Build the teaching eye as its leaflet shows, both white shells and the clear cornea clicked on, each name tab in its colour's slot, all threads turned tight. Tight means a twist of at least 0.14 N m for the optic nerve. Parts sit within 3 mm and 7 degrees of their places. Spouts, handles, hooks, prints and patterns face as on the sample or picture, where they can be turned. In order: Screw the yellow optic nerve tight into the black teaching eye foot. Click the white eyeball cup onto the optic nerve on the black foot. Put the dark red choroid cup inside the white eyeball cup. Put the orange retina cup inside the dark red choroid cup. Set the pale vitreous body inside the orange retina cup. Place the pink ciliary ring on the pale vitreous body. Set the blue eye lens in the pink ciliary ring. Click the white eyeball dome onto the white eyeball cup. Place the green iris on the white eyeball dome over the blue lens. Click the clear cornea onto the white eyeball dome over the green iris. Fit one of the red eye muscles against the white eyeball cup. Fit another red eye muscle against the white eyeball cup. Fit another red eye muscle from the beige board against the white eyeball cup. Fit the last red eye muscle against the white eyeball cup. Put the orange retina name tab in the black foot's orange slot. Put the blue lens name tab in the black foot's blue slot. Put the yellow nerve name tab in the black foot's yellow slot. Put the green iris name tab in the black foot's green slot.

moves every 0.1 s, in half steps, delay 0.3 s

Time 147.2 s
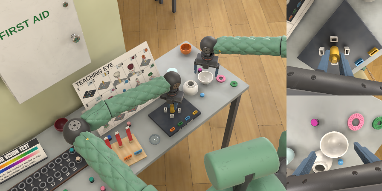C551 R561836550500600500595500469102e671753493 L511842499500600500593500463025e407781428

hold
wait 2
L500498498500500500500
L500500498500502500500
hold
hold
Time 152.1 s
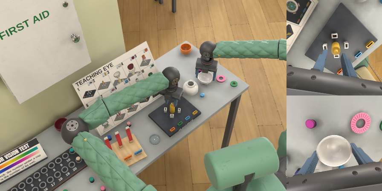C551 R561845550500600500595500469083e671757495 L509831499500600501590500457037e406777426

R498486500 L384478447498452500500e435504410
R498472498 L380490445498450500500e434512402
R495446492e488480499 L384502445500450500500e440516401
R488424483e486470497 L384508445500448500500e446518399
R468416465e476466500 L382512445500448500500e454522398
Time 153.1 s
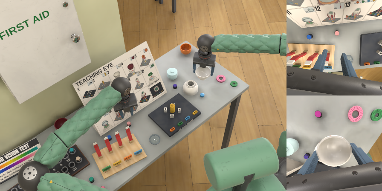C551 R554826543500600500595500469083e669748493 L452819472500600501594500535037e374774372

R422488419e431478517 L377520472500448502500e487524429
R424492419e429482517 L377518480500448500500e490520443
R424494417e425482515 L375518492500448500500e494518460
R426496421e423482514 L380518508500450502540e498514484
R430500426e423488514 L386518529500450502540e499510512
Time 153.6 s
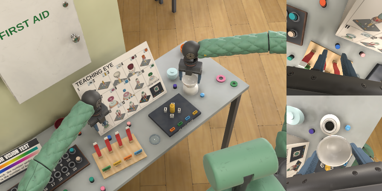C551 R534819523501600500595500469083e655739494 L419825462500600500567500574037e368781346

R439506436e429494513 L390516551500450502540e502504540
R459512456e445500511 L398514568500452502535e506500564
R480516476 L403512578500456502500e509498575
R495510490 L419512574500464502500
L434516563500474502500
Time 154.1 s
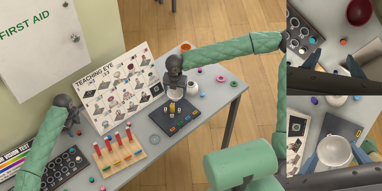C551 R514819502501600500595499469083e637734496 L386831466501600500525500597077e367784341

L460516540502488502500
L480518520502496502500
R502496496 L495510509
hold
hold
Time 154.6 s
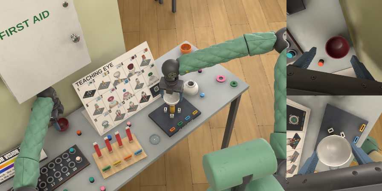C551 R511822499500600500595500469083e634734497 L364836482501600499496501600093e369784355

hold
hold
hold
L504494500
R504498500 L506494501
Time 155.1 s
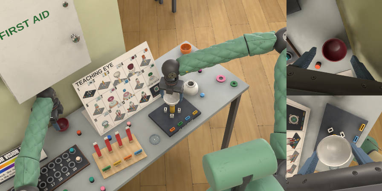C551 R511822499500600500595500469083e634734497 L364838483500600500496500600093e369785356

hold
hold
hold
R504502500
R504506500
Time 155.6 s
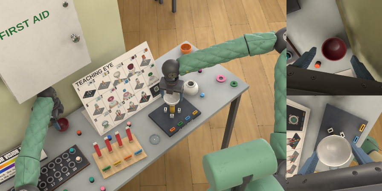C551 R511822499500600500595500469083e634734497 L364838484500600500496500600093e369785357

R504510500
R502510498
R502510498
R502510498
R502510500e485508510
R502508500e487508509
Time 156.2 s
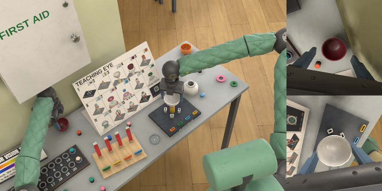C551 R511825499500600500595500469083e634735497 L364838484500600500496500600093e369785356

R502504498e489510509
Re491510507
hold
hold
R502508498
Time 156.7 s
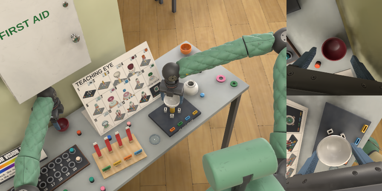C551 R511827499500600500595500469083e633736498 L364838484500600500496500600093e369784356

R502516498
R502524498
R502532498
R502536498
R502536498498500500500
hold
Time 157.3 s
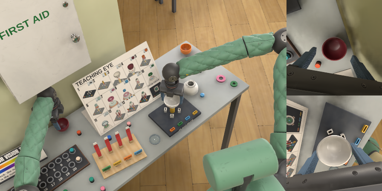C551 R511828499500600500595500469084e633736498 L364838484500600500496500600093e369784357

hold
hold
R502510500
R502502500e490504503
R502496500e490500501
R502494500
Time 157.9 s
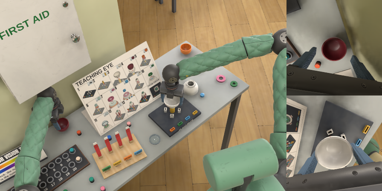C551 R511830499500600500596500470083e632738499 L364838484500600500496500600093e369784357

R502492500
hold
hold
R504496498500500500500
hold
hold
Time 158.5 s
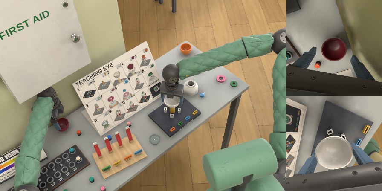C551 R511830499500600500596500470083e633737499 L364838484500600500496500600093e369784356

hold
R504496498500500500500
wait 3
R502496498500500500512
L504504498
R504498500 L504514498
L502526498
L502532500
